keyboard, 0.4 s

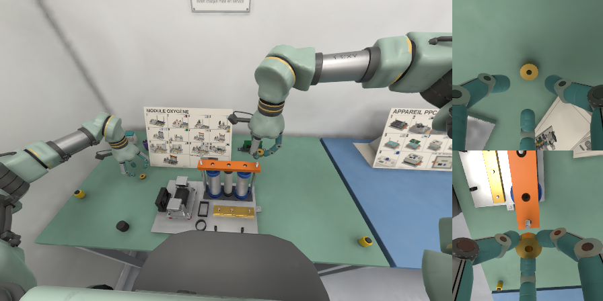R 107 346 329, 0 100 0, 62 0 78, 21, tips 0 -18 146, 17 10 146, -15 9 146. L -406 550 421, 1 100 0, -78 1 62, 44, tips 0 30 147, 26 -15 146, -26 -15 147. Base. Camera 1491, 0 72 70, 100 0 0

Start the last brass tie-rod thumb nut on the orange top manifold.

R> f6 q15 x15 L> f12 w1 q17
